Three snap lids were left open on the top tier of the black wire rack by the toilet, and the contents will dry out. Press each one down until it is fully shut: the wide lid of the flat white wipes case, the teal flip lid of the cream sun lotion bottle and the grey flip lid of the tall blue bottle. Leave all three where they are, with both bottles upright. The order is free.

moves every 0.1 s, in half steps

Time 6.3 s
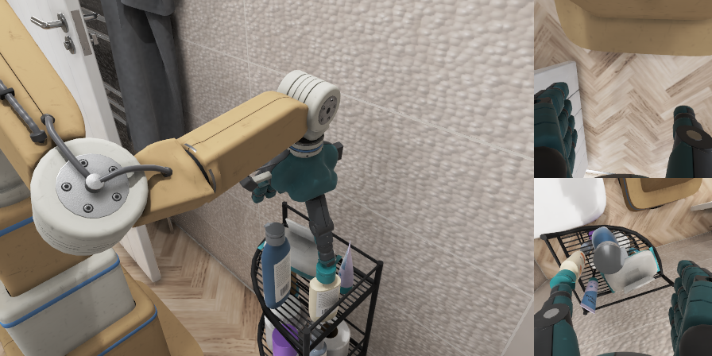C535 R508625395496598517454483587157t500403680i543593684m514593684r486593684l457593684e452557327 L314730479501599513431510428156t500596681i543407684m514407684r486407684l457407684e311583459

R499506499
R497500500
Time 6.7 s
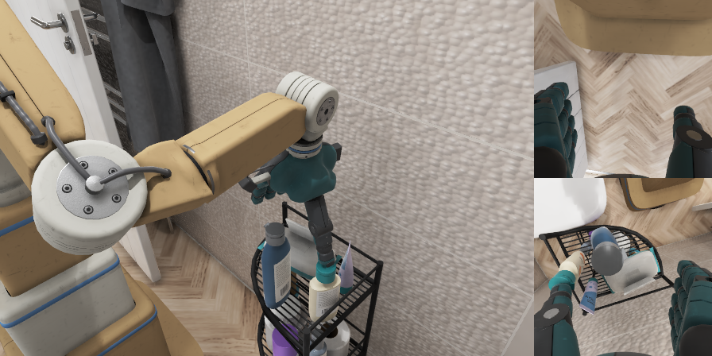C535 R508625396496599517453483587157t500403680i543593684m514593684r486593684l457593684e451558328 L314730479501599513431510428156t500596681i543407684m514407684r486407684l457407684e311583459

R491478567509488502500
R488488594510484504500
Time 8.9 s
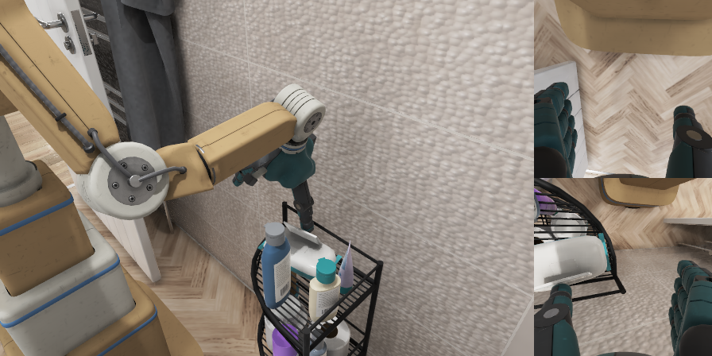C535 R498639431484594530435467568157t500403680i543593684m514593684r486593684l457593684e447573356 L314730479501599513431510428156t500596681i543407684m514407684r486407684l457407684e311583459

R484520482
R487522485
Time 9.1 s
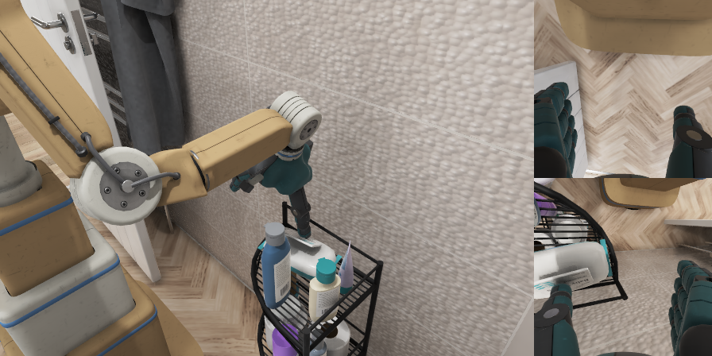C535 R497642429484594530435467568157t500403680i543593684m514593684r486593684l457593684e445573355 L314730479501599513431510428156t500596681i543407684m514407684r486407684l457407684e311583459

R492520490
R496516496
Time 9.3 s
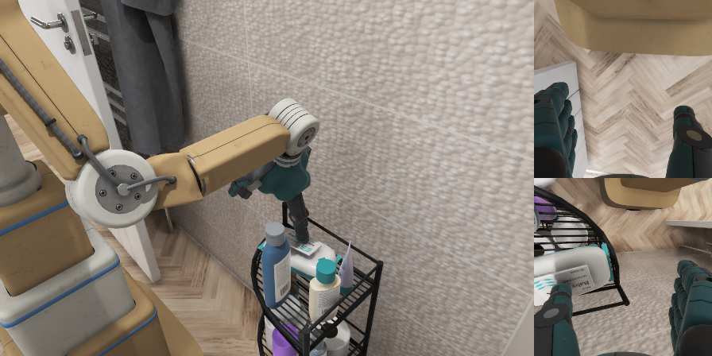C535 R496644428484594530435467568157t500403680i543593684m514593684r486593684l457593684e444574354 L314730479501599513431510428156t500596681i543407684m514407684r486407684l457407684e311583459

R497510500
R499504499
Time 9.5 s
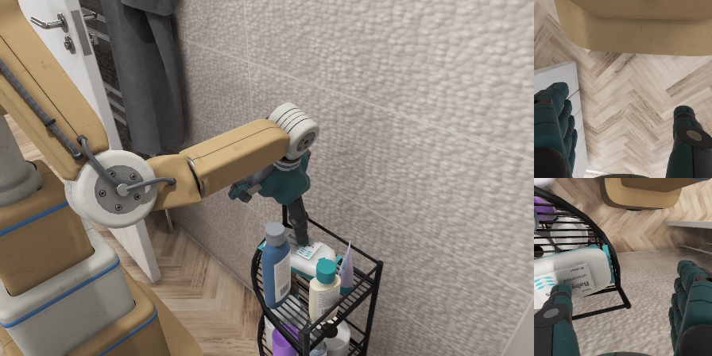C535 R496646427484594530435467568157t500403680i543593684m514593684r486593684l457593684e443574355 L314730479501599513431510428156t500596681i543407684m514407684r486407684l457407684e311583459

R497500500
R490484502500500500500
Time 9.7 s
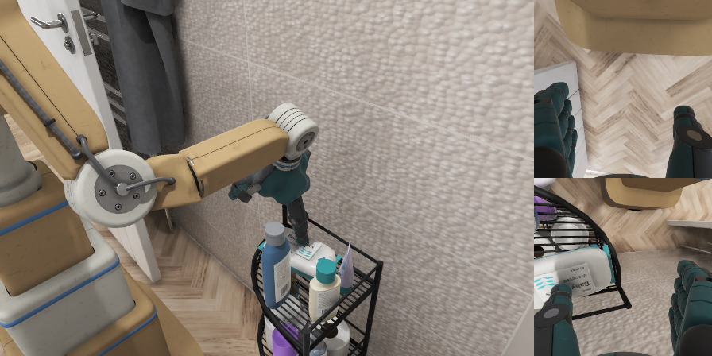C535 R496646428484594530435467569157t500403680i543593684m514593684r486593684l457593684e443574355 L314730479501599513431510428156t500596681i543407684m514407684r486407684l457407684e311583459

R482464505
R461450513
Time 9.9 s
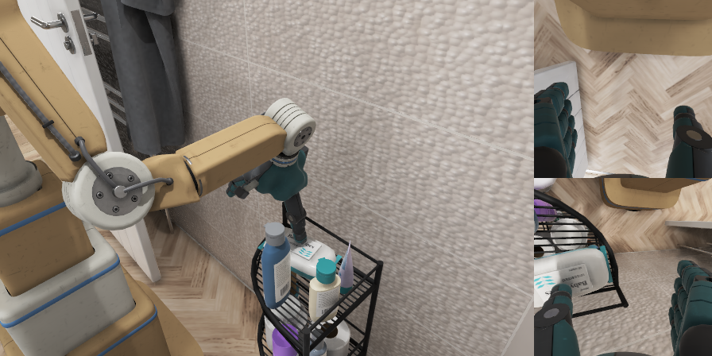C535 R494643428484594530435467569157t500403680i543593684m514593684r486593684l457593684e442574354 L314730479501599513431510428156t500596681i543407684m514407684r486407684l457407684e311583459

R437446521
R425450526
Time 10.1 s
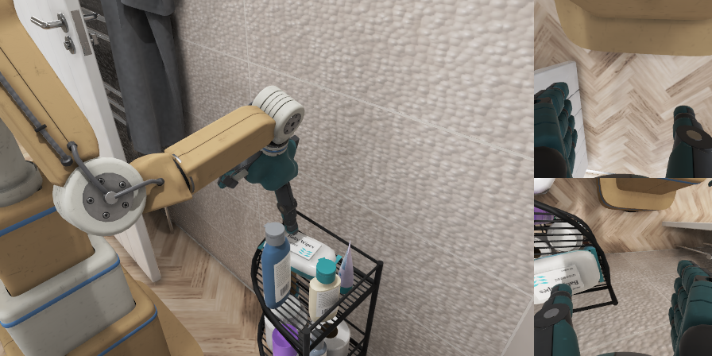C535 R488637430485594530435467569157t500403680i543593684m514593684r486593684l457593684e438576353 L314730479501599513431510428156t500596681i543407684m514407684r486407684l457407684e311583459

R421454528
R419460529
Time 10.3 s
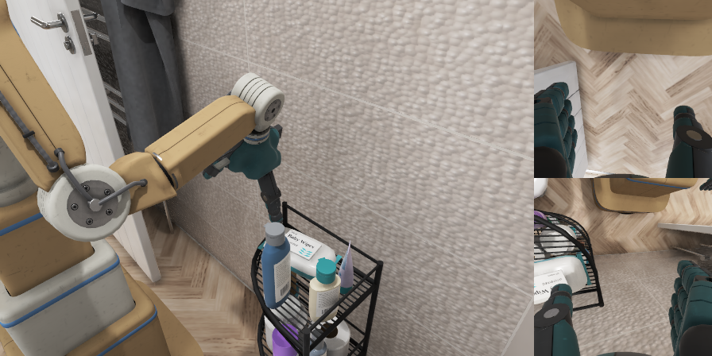C535 R480632433485594530435468569157t500403680i543593684m514593684r486593684l457593684e432578354 L314730479501599513431510428156t500596681i543407684m514407684r486407684l457407684e311583459

R422466526
R436472523
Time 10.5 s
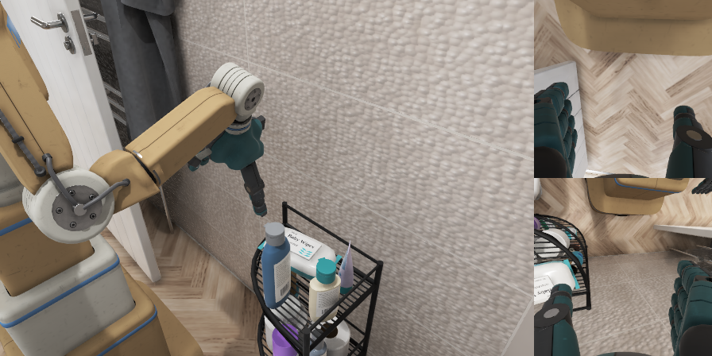C535 R471628436485594530435468569157t500403680i543593684m514593684r486593684l457593684e425581357 L314730479501599513431510428156t500596681i543407684m514407684r486407684l457407684e311583459

R457480515
R479490508
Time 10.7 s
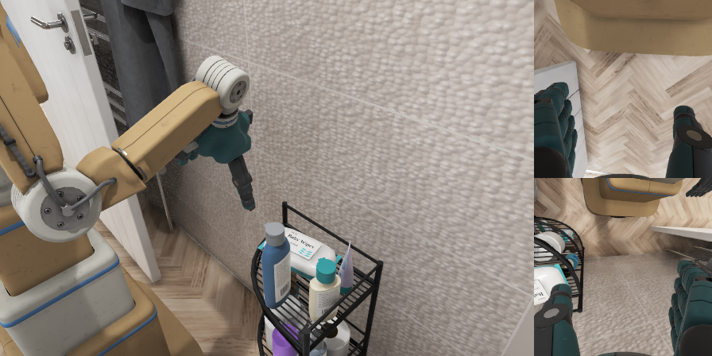C535 R466626437485594530435468569157t500403680i543593684m514593684r486593684l457593684e420582360 L314730479501599513431510428156t500596681i543407684m514407684r486407684l457407684e311583459

R493496502
hold
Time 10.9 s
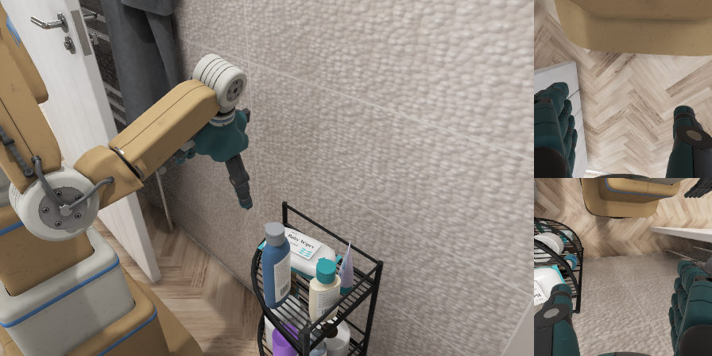C535 R466626438485594530435468569157t500403680i543593684m514593684r486593684l457593684e420582361 L314730479501599513431510428156t500596681i543407684m514407684r486407684l457407684e311583459

hold
hold
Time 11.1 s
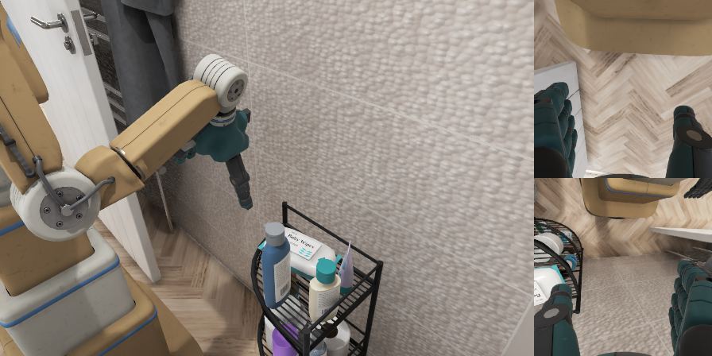C535 R466626438484594530435467569157t500403680i543593684m514593684r486593684l457593684e420582360 L314730479501599513431510428156t500596681i543407684m514407684r486407684l457407684e311583459

hold
hold
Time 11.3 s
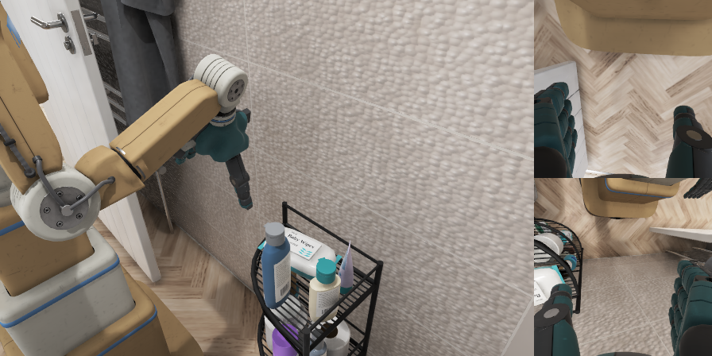C535 R466626438484594530435467569157t500403680i543593684m514593684r486593684l457593684e420582360 L314730479501599513431510428156t500596681i543407684m514407684r486407684l457407684e311583459

hold
hold
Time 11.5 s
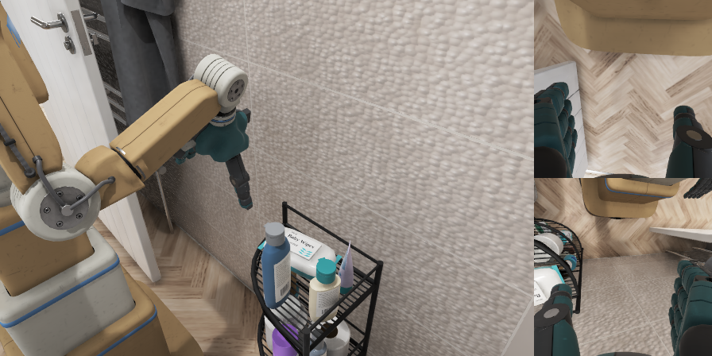C535 R466626438484594530435467569157t500403680i543593684m514593684r486593684l457593684e420582360 L314730479501599513431510428156t500596681i543407684m514407684r486407684l457407684e311583459

hold
hold
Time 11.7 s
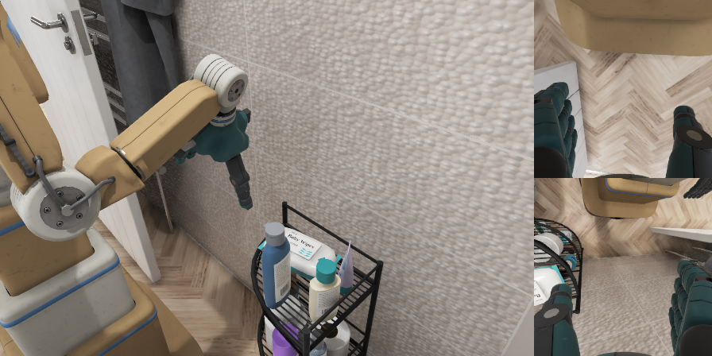C535 R466626438484594530435467569157t500403680i543593684m514593684r486593684l457593684e420582360 L314730479501599513431510428156t500596681i543407684m514407684r486407684l457407684e311583459

done
